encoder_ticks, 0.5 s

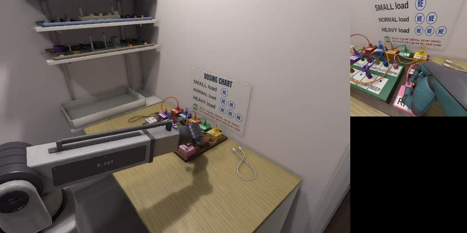R joints 9 79 91 41 -52 -6, 708 35 81, -4 62 -78, 99 -11 -13, 0, tips 17 36 104, 19 59 104, 7 32 70, -8 29 64, -17 31 57. Torso joints 702. Base. Camera 99 -517 693, 60 63 -49, 72 -70 -3
2153,2947,91,2514,1454,1981,0,17,36,104,19,59,104,7,32,70,-8,29,64,-17,31,57,702,0,0,2048

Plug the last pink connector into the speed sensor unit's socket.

2154,2939,91,2516,1459,1983,0,23,67,74,27,31,77,7,32,70,-9,29,62,-16,31,58,702,0,0,2048
